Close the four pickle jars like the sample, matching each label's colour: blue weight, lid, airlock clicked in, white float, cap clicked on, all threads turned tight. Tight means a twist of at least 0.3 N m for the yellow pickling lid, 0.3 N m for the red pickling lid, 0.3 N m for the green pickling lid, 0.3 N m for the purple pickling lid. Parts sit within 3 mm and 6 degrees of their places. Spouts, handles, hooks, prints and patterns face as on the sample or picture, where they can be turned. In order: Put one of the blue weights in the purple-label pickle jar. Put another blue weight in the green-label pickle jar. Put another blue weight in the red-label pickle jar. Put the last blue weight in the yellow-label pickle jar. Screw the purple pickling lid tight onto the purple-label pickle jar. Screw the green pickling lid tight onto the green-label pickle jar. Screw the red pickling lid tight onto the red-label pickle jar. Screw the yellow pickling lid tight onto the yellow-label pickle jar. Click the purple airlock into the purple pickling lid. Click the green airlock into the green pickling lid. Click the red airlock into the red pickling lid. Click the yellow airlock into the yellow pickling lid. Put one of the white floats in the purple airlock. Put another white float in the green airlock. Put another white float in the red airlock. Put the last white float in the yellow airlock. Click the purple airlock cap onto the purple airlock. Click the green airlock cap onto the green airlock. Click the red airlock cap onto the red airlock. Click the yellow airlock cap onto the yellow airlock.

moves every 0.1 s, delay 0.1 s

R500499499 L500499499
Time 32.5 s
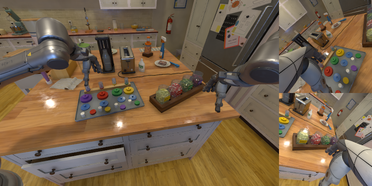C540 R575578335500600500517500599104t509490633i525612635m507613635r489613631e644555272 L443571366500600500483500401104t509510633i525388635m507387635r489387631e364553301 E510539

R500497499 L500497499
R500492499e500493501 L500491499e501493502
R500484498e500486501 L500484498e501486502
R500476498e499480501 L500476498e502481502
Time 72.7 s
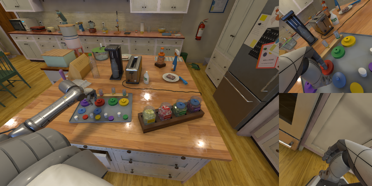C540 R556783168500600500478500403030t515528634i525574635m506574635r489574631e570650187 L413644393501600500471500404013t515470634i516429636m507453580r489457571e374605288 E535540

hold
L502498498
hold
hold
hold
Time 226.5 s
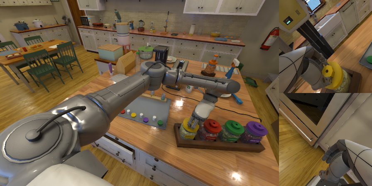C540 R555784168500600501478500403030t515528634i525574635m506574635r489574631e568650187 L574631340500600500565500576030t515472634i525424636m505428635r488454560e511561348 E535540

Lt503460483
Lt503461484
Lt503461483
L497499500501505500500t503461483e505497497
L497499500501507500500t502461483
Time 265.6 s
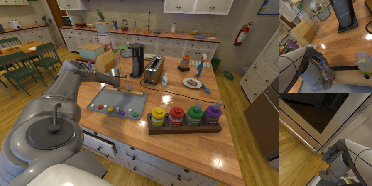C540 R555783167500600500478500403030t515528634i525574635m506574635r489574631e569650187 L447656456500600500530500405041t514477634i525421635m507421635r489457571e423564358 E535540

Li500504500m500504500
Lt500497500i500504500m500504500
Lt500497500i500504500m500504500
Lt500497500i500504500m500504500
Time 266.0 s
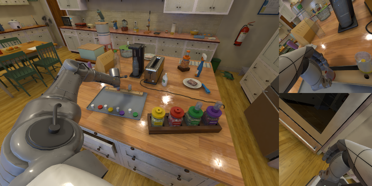C540 R555783167500600500478500403030t515528634i525574635m506574635r489574631e569650187 L447656456500600501530500405032t515474634i525426635m507426635r489457571e423564358 E535540

Lt500497500i500504500m500504500
Lt500501500i500504500m500499500
Lt500495499i500502499m500502499
Lt502481495i499507498m500508497r500499498
Lt503469490i498513496m500514495r500500497
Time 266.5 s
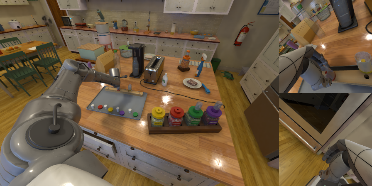C540 R555784167500600500478500403030t515528634i525574635m506574635r489574631e569650187 L447656456500600501530500405028t515473634i526429635m507429635r489457571e423564358 E535540

L500496499t502476493i498511497m500511496r500500497
L500487498t502477493i498512496m499512495r500500497
L501476498t502476493i498513496m499513495r500500497
L502462496500503500500t502475492r500500497
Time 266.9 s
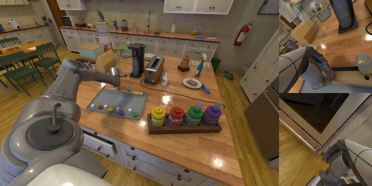C540 R555783167500600500478500403030t515528634i525574635m506574635r489574631e569650187 L448653456500600501530501405025t515471634i526430635m506429635r489456567e422563357 E535540

L507452492500506500500t502474491r500500497e486468496
L519450481500509500500t502472491i498514496m500513495r500499497
L534456470500513500500t503469489i498516495m500515494r500499497
L543465462500515500500t503468487i497517494m500516493r500499497
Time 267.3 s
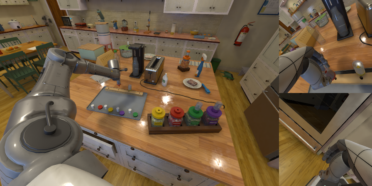C540 R555784167500600500478500403030t515528634i525574635m506574635r489574631e569650188 L453636451500600501521501402025t515471634i526430635m506429635r489456563e416551355 E535540

L548471458499515500500t503468487r500499498
L550478456499515500500t503468487e496483496
L552481456499516500500t503468488r500498499
L551482456499516500500t503468488
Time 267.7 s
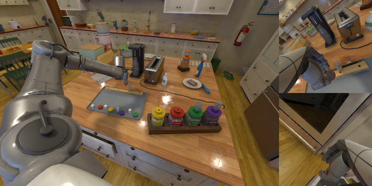C540 R555784167500600500478500403030t515528634i525574635m506574635r489574631e569650188 L472625435500600502500502400025t515470633i525430635m507429635r489455561e411543352 E535540

L552482455499516500500t503468488
L551483455499515500500t503468488
L552483454499515500500t503468488
L552482454499515500500t503468488e513492506
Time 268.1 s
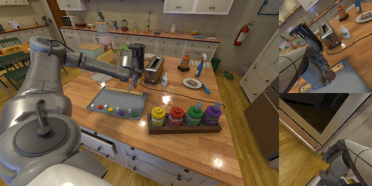C540 R555784167500600500478500402030t515528634i525574635m506574635r489574631e569650187 L492618418499600501478501402025t515470633i525430635m507429635r489453560e411540352 E535540

L552482455499516500500t503468488e518492508
L551482456499516500500t503468488e521495509
L551483455499515499500t503468488e524498510
L550484455499515499500t503468488e527497510
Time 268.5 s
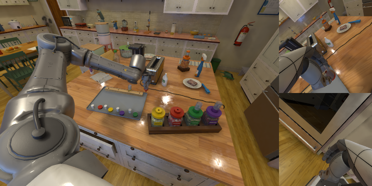C540 R555784168500600500478500403030t515528634i525574635m506574635r489574631e569650188 L513611400499600501457501409025t515470633i525430635m507429635r489453560e417538355 E535540

L551485456500515500500t502468488e531496511
L551488455500515500500t502468488e535497511
L552490454500515500500t502468488
L551492455499515500500t502468488
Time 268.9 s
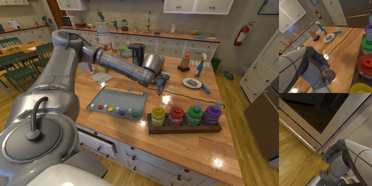C540 R555783168500600500478500402030t515528634i525574635m506574635r489574631e569650187 L534606383500600501440501420025t515470633i525430635m507429635r489453560e429536359 E535540

L550493456499515500500t502468488
L544497461500513500500t502468488e540502507
L537501467500511499500t502468488e535504505
L523508478t502468488e524507503
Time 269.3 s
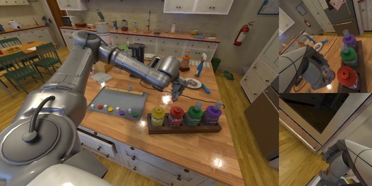C540 R555784167500600500478500403030t515528634i525574635m506574635r489574631e569650187 L554605366499600501425500434025t515470633i525430635m507429635r489453560e446537363 E535540

L511514488t502468488
L502511495t502468488
L499504499t502468488
L499499500500501500500t502468488
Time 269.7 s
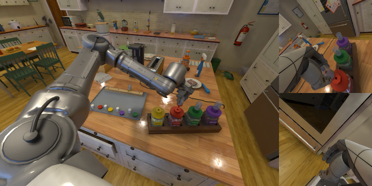C540 R555784167500600500478500402030t515528634i525574635m506574635r489574631e569650187 L558609362500600501423500436025t515470633i525430635m507429635r489453560e453540364 E535540

Lt502468488
Lt502468488
Lt502468488
L499499499t502468488
Lt502468488
L498500500t502468488
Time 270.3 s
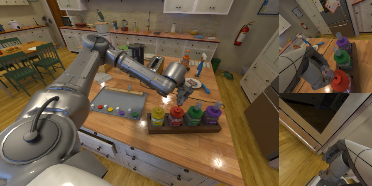C540 R555784167500600500478500403030t515528634i525574635m506574635r489574631e569650187 L559609362500600501422500437025t515470633i525430635m507429635r489453560e453540364 E535540

Lt502468488
Lt502468488
Lt502468488
Lt502468488
L500502500t502468488
L501508501t502468488
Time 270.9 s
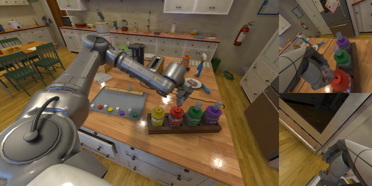C540 R555784167500600500478500403030t515528634i525574635m506574635r489574631e569650187 L558609362500600501422500437025t515470633i525430635m507429635r489453560e453540364 E535540

L502511501500500499500t502468488
L501511500t502468488
L500509499t501468488
L499507499t501468488
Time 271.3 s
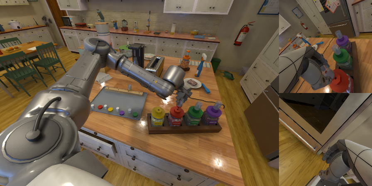C540 R555784167500600500478500403030t515528634i525574635m506574635r489574631e569650187 L559613363500600501422501437025t515470633i525430635m507429635r489453560e453543364 E535540

L499507499t501468488
L500507499t501468488
L500506499t501468488
Lt501468488
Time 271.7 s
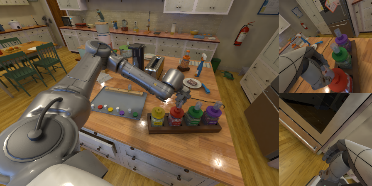C540 R555784167500600500478500403030t515528634i525574635m506574635r489574631e569650187 L559617363500600500422501437025t515470633i525430635m507429635r489453560e453546365 E535540

Lt501468488
Lt501468488
Lt501468488
L499503499t502464485i498519493m499519492
L499510499t502463484
L499514499t502462484i497520493
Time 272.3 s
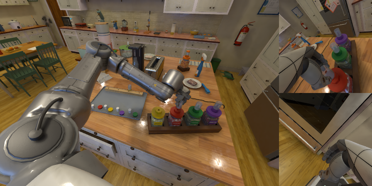C540 R555784168500600500478500403030t515528634i525574635m506574635r489574631e569650187 L559618363500600501422501437024t515470633i526430635m507430635r489453560e454547365 E535540

L499513499t502462484i496519493m499519491
L499511499t502463484e503505500
L499512499t502462484
L499516499t502462484m499519492
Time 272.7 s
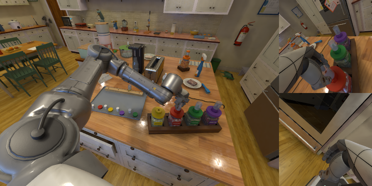C540 R555784168500600500478500402030t515528634i525574635m506574635r489574631e569650188 L559622363501600501422501437024t515470633i526430635m506430634r489453560e454550365 E535540

L499520499t504461483
L499521499t504461483
Lt504461484
Lt504461483
